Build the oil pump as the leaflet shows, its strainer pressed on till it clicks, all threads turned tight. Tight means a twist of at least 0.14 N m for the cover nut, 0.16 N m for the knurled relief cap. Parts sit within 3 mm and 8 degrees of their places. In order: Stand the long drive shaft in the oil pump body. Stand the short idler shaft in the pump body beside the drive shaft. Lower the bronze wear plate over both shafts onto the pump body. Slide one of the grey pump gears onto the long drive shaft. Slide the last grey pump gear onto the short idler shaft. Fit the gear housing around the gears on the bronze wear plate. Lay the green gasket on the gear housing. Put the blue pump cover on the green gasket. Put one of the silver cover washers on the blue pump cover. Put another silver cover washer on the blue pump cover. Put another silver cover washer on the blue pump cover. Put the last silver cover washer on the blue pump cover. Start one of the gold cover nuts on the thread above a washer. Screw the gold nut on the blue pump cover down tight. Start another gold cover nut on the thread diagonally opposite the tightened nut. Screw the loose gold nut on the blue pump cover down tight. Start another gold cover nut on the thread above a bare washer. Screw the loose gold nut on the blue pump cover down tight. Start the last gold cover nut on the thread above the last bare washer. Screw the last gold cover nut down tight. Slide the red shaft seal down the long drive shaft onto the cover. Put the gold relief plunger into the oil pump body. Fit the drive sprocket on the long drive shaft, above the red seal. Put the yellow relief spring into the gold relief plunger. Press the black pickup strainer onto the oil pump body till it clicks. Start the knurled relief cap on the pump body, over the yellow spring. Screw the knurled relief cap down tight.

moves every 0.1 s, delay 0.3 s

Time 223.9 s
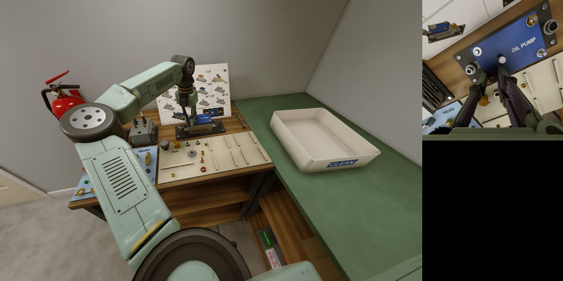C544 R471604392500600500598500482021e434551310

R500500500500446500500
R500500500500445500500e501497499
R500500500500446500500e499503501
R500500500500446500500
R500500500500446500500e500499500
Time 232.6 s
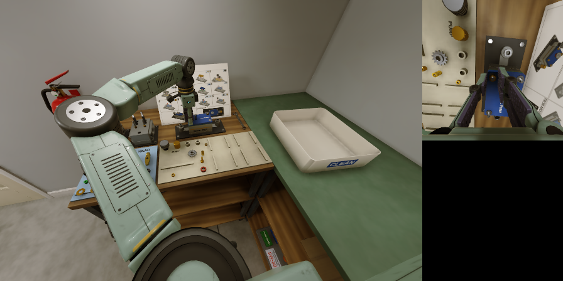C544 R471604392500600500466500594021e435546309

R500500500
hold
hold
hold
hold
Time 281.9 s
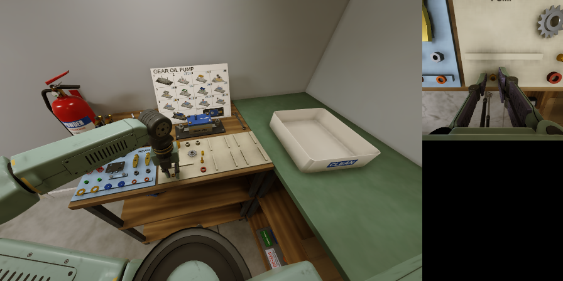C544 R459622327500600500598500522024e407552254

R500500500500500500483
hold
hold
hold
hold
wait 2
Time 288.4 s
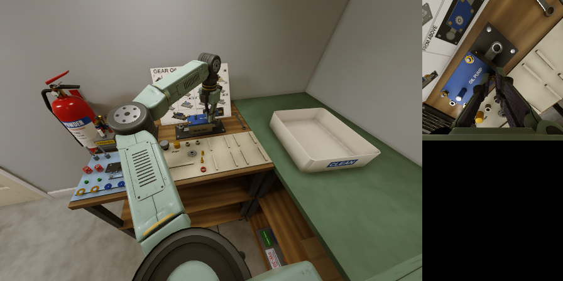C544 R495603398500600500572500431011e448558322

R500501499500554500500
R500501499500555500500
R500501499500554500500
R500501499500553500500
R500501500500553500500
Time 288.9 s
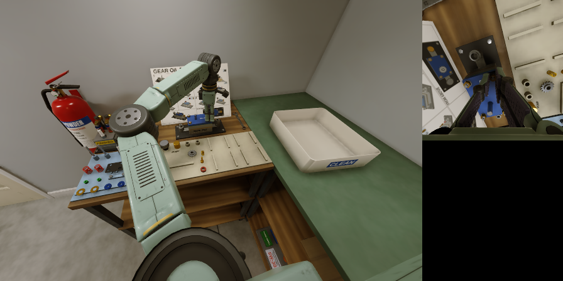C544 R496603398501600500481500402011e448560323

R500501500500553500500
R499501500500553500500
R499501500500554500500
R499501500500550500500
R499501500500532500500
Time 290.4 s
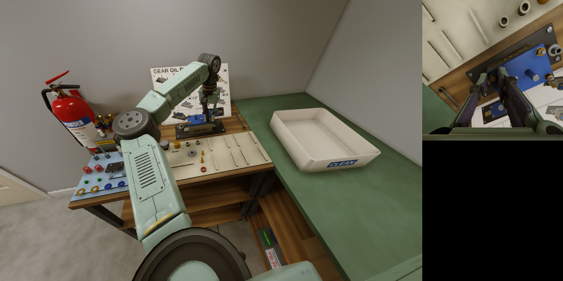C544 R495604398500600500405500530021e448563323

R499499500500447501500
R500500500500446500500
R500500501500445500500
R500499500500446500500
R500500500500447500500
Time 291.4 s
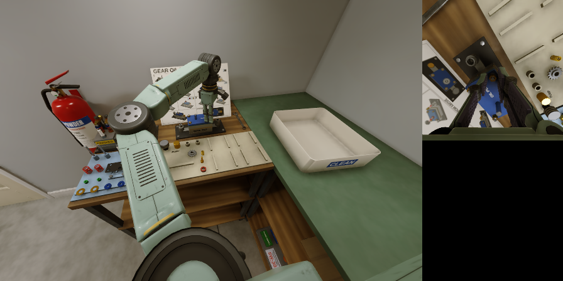C544 R496604398500600500475500403021e448557322

R500500500500446500500
R500499500500445500500
R500500500500445500500
R500500500500446500500
R500500500500446500500e501496500
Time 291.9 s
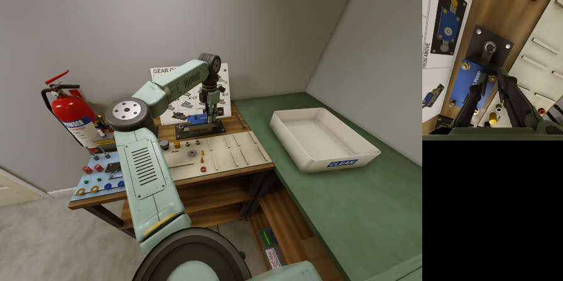C544 R496604398500600500568500427021e448554321

R500500500500446500500
R500500500500445500500
R500500500500446500500
R500500500500446500500
R500500500500446500500
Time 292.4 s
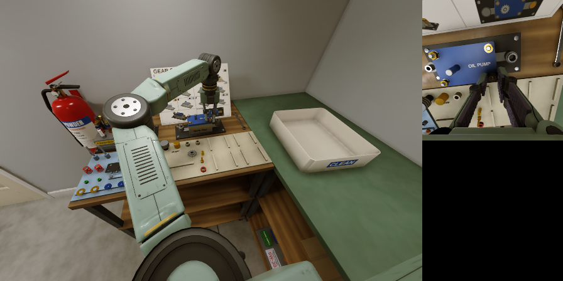C544 R495604398500600500600500509021e449551321

R500500500500446500500
R500499500500446500500e502495499
R500500500500446500500
R500500500500457500500
R500500500500479500500
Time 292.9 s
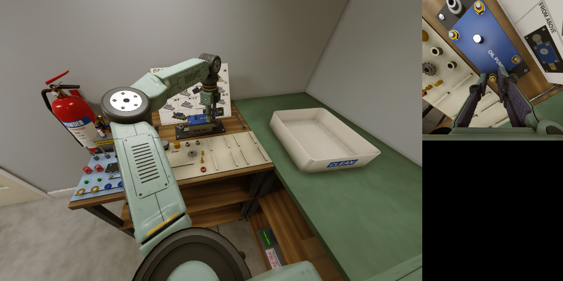C544 R495604398500600500545500589021e450547319

hold
hold
R500500500500501500486
hold
R500500500500500500500
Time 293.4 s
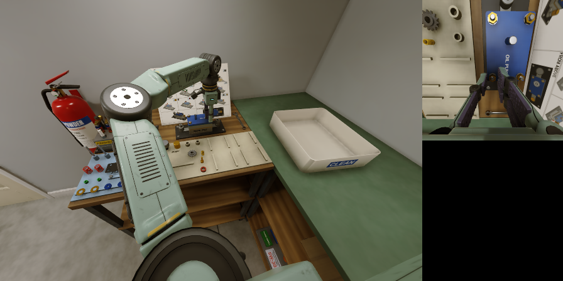C544 R496604398500600500478500598021e451545319

R500500500
hold
hold
hold
hold
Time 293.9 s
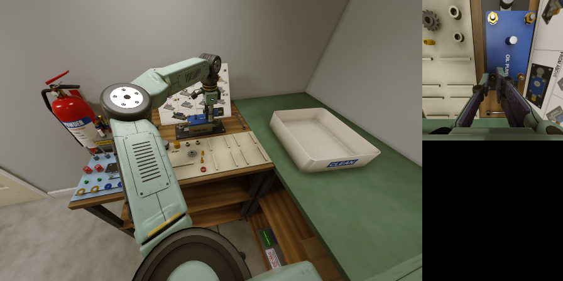C544 R496604398500600500478500598012e451545319

hold
hold
R500500501500504500500
R500500501500522500500
R500500501500542500500
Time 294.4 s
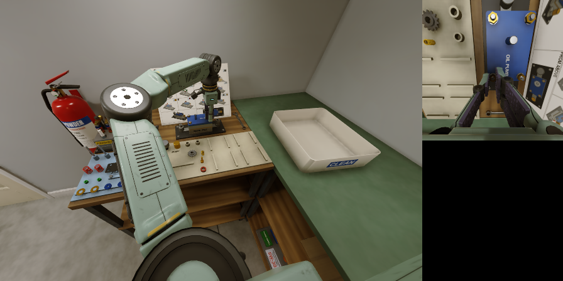C544 R496604397500600500478500598011e451545319

R500500501500553500500
R500500501500555500500
R500500501500554500500
R500500501500554500500
R500500501500555499500
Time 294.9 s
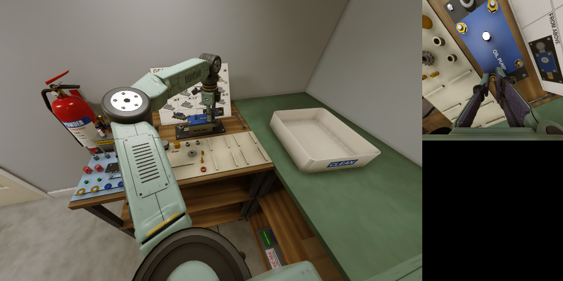C544 R496604397500600500530500595011e450547320

R500500500500554499500
R500500500500555500500
R500500500500554500500
R501500500500555500500
R500500500500555500500
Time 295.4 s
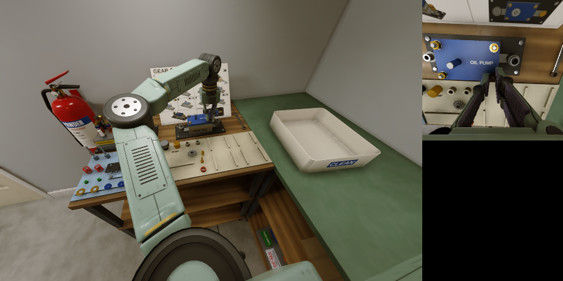C544 R495604397500600500599500516011e449551321

R500500500500554499500
R500500500500553499500
R500500500500555500500
R500500500500554500500
R500500500500554500500
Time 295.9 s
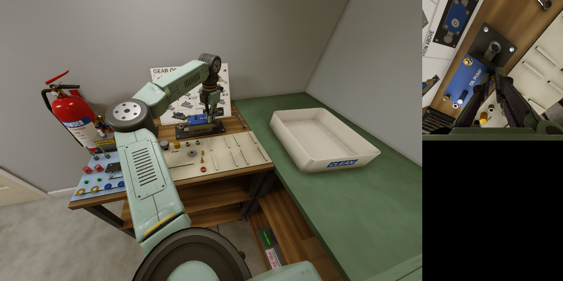C544 R495604398500600500574500432011e448555322

R500500500500554500500
R500500500500554500500
R500500500500555500500
R500500500500554500500
R500500500500553500500
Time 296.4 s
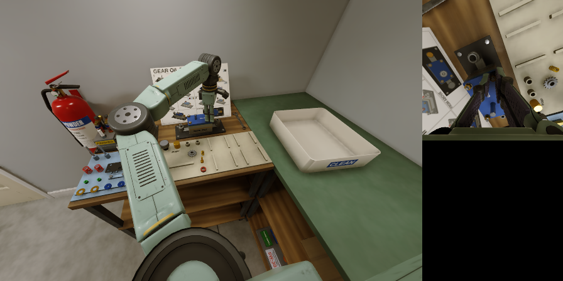C544 R496604398500600500472500404011e448558322

R500500500500555500500
R499500500500555500500
R499500500500554500500
R499500500500551500500
R499500500500532500500
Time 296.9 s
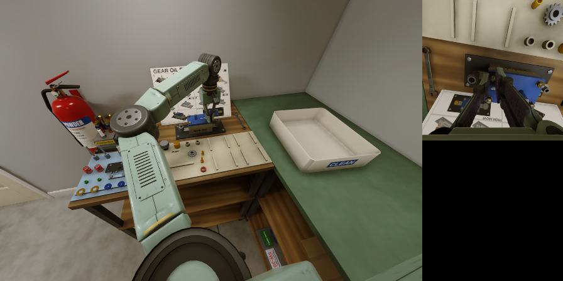C544 R496604398500600500404500472011e448560323

R499500500500511500500
hold
hold
R499500500500499500510
hold
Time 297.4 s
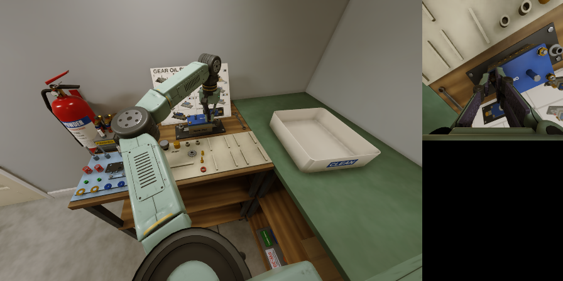C544 R496604398500600500405500531011e448562323

hold
R500500500500500500500
R501500500500496500500
R501500500500478500500
R500500500500458500500
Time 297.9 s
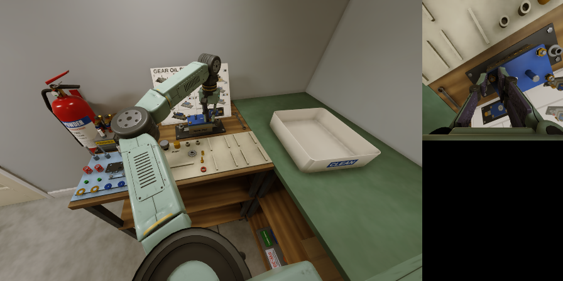C544 R495604398500600500405500530021e448561323

R500500500500447500500
R500500500500446500500
R500500500500447500500e500500500
R500499500500447500500
R500500500500446500500
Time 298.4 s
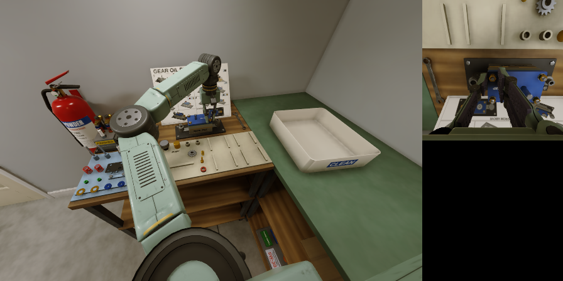C544 R496604398500600500405500468021e448560323

R500500500500446500500
R500500500500447500500
R500500500500446500500
R500500500500445500500
R500500500500446500500
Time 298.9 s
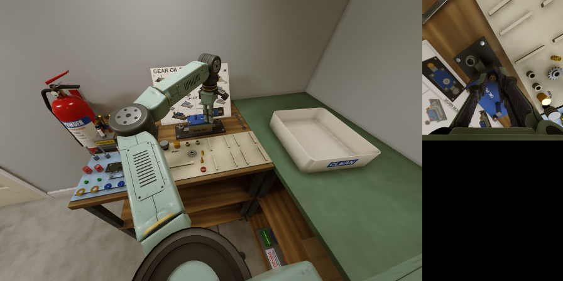C544 R496604398500600500475500403021e448559323

R500500500500446500500
R500500500500446500500
R500500500500447500500
R500500500500446500500
R500499500500445500500
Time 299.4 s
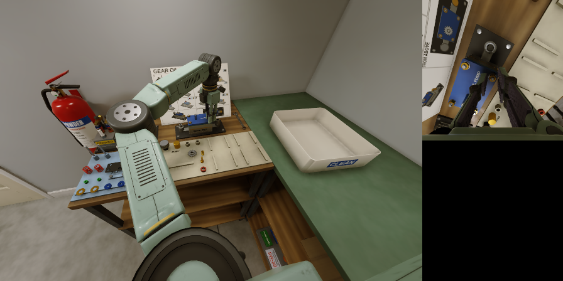C544 R496604398500600500569500427021e448556322

R500500500500445500500
R500500500500446500500
R500500500500445500500
R500500500500445500500
R500500500500447500500
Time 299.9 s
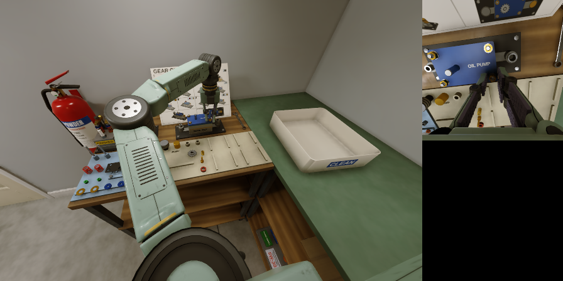C544 R496604398500600500600500509021e449553321

R500500500500446500500
R500499500500447500500
R500500500500445500500
R500500500500449500500
R500500500500468500500
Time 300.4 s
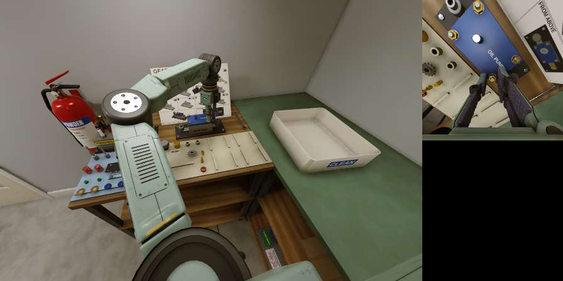C544 R496604398500600500536500593021e449548320

hold
hold
R500500500500500500500
hold
hold
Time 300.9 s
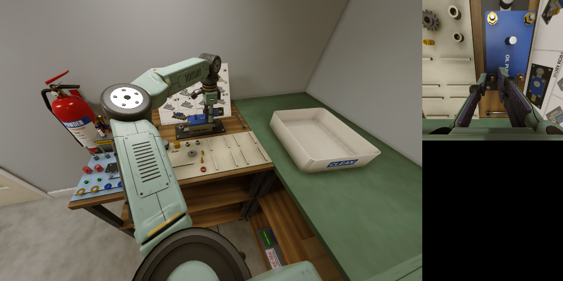C544 R495604398500600500478500598021e451545319

R500500500500500500486
hold
hold
hold
hold
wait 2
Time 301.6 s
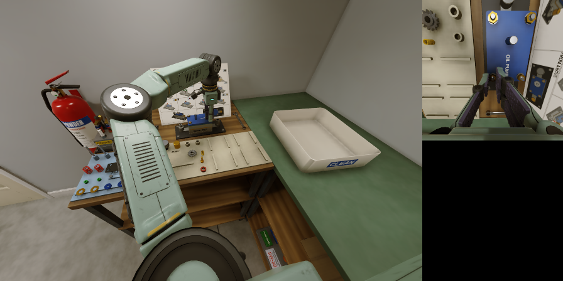C544 R496604398500600500478500598012e451545319

hold
hold
hold
R500500501500504500500
R500500501500523500500
R500500501500543500500
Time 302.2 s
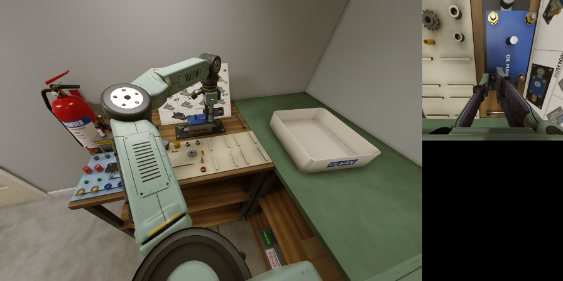C544 R496604397500600500478500598011e451545319

R500500501500552500500
R500500501500554500500
R500500501501554500500
R500500501500555499500
R500500501500554499500
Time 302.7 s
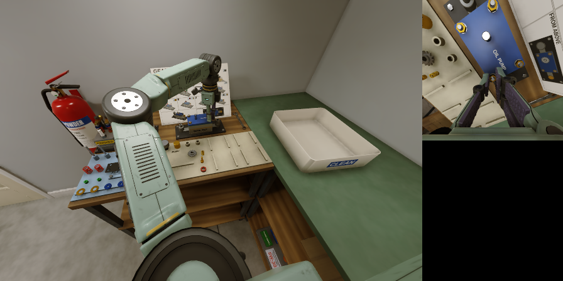C544 R496604397500600500539501592011e450548320

R500500500500554499500
R500500500501554500500
R500500500501555499500
R500500500500555499500
R500500500500555500500
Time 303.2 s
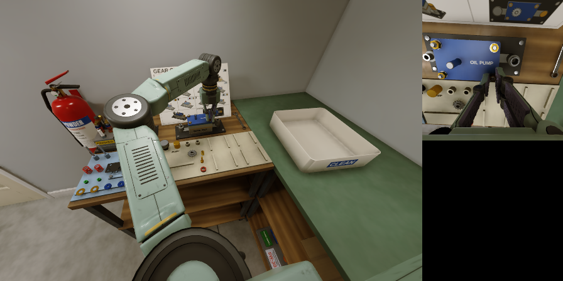C544 R495604398500600500599500517011e449552321

R501500500500555500500
R500500500500553500500
R500500500500555500500
R500500500500554500500
R500500500500554500500
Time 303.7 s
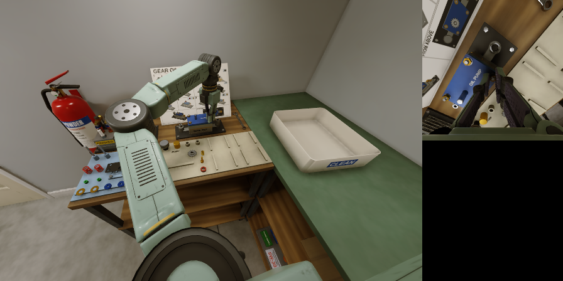C544 R495604398500600500566500425011e448555321

R500500500500554500500
R500500500500554500500
R500500500500554500500
R500500500500554500500
R500500500500553500500
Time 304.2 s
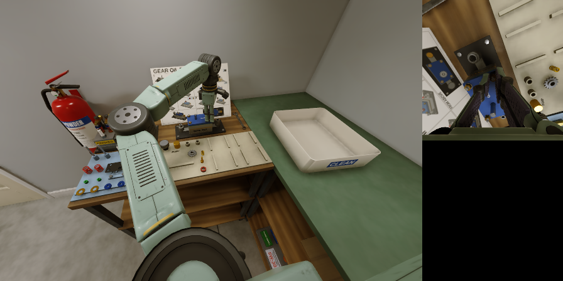C544 R496604398500600500472500404011e448558322

R500500500500555500500
R499500500500555500500
R499500500500555500500
R499500500500550500500
R499500500500531500500
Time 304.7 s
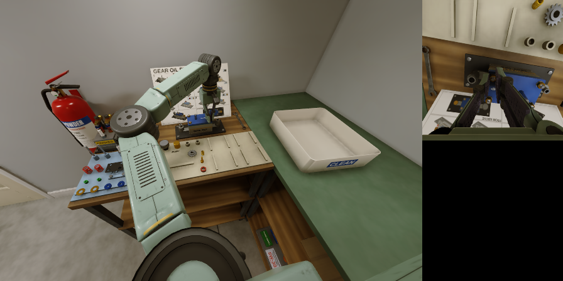C544 R496604398500600500404500472011e448560323

hold
R499500500500502500500
hold
hold
R499500500500499500510
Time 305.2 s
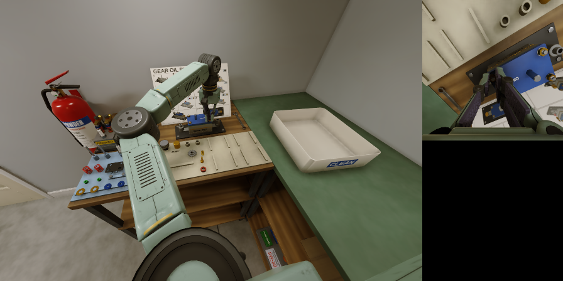C544 R496604398500600500405500530011e448562323

hold
hold
hold
R501500500500497500500
R501500500500479500500
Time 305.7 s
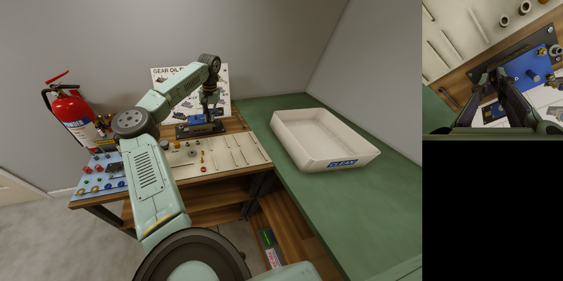C544 R495604398500600500405500530018e448562323

R500500500500460500500
R500500500500451500500
R500500500500448500500
R500500500500448500500e500499500
R500500500500449500500
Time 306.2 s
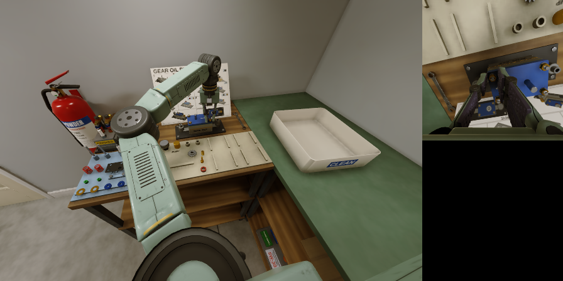C544 R495604398500600500400500492021e448561323

R500500500500450500500
R500499500500449500500
R500500500500449500500
R500500500500449500500
R500500500500448500500
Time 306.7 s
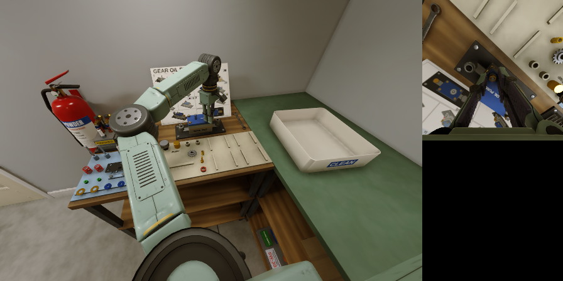C544 R496604398500600500441500419021e448560323

R500500500500449500500
R500500500500448500500
R500500500500449500500
R500500500500449500500
R500500500500449500500
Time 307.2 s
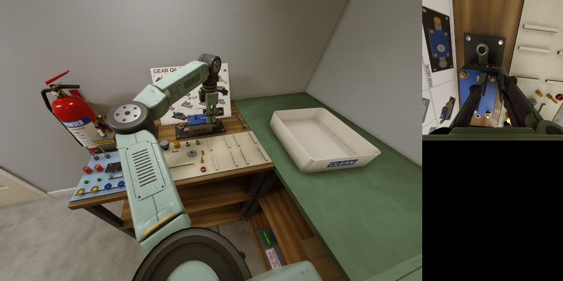C544 R496604398500600500532500405021e448557322

R500500500500449500500
R500499500500449500500
R500500500500449500500e500498499
R500500500500450500500
R500500500500449500500
